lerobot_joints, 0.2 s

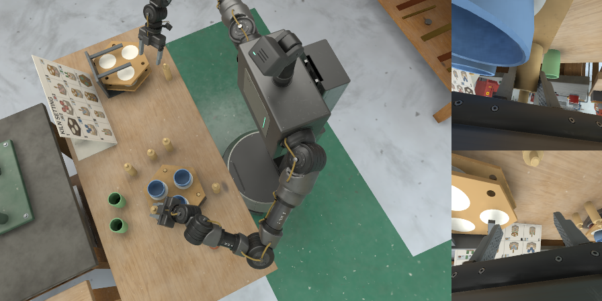R joints 72 92 -68 121 -63 5 86, 429 -475 207, 41 29 -87, -57 82 0, 85. L joints 43 35 -40 104 -56 -37 78, 627 164 124, 62 -44 -65, 58 82 0, 33. Torso joints 751. Base. Camera 420 487 1495, -11 -31 -94, -93 37 -2
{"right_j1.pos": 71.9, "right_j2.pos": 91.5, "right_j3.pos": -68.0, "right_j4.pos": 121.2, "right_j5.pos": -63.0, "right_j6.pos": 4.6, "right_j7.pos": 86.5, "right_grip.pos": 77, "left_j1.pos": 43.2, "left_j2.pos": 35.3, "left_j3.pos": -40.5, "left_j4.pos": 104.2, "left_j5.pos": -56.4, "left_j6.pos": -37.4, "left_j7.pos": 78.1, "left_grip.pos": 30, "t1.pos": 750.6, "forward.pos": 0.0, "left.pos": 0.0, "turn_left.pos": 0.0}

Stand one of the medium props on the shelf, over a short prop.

{"right_j1.pos": 71.9, "right_j2.pos": 91.5, "right_j3.pos": -68.0, "right_j4.pos": 121.1, "right_j5.pos": -63.0, "right_j6.pos": 4.6, "right_j7.pos": 86.4, "right_grip.pos": 77, "left_j1.pos": 42.8, "left_j2.pos": 35.2, "left_j3.pos": -40.5, "left_j4.pos": 103.9, "left_j5.pos": -55.7, "left_j6.pos": -37.4, "left_j7.pos": 77.3, "left_grip.pos": 0, "t1.pos": 750.6, "forward.pos": 0.0, "left.pos": 0.0, "turn_left.pos": 0.0}
